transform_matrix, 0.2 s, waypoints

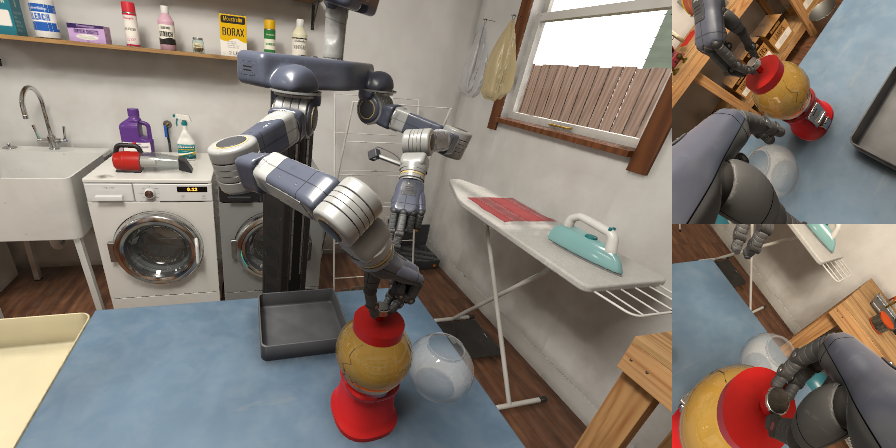R 532 -444 1092, 1 -1 -100, 32 95 0, 20, tips 14 28 124, 23 65 125, 6 61 125, -10 43 56, -22 42 51. L 432 -206 1105, 0 0 -100, -38 93 0, 96, tips 15 12 123, 23 -106 124, 6 -106 125, -10 -40 67, -21 -39 59. Base. Camera 712 -892 1468, -50 75 -43, 81 58 9
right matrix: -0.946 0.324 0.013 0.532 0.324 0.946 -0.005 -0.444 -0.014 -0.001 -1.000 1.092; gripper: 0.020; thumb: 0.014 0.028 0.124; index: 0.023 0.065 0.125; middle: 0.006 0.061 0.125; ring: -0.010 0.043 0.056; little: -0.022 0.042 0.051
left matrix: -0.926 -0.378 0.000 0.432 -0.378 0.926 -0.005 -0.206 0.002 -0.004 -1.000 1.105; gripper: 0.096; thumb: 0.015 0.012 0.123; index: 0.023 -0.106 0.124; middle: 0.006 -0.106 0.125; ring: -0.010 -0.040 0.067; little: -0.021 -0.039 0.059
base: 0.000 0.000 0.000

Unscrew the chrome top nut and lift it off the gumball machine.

right matrix: -0.982 0.189 0.002 0.529 0.189 0.982 0.004 -0.441 -0.001 0.004 -1.000 1.092; gripper: 0.005; thumb: 0.016 0.048 0.118; index: 0.022 0.053 0.122; middle: 0.006 0.053 0.122; ring: -0.010 0.044 0.055; little: -0.021 0.042 0.051
left matrix: -0.926 -0.378 0.001 0.431 -0.378 0.926 -0.004 -0.206 0.000 -0.004 -1.000 1.105; middle: 0.005 -0.106 0.125; ring: -0.010 -0.040 0.066
base: 0.000 0.000 -0.001
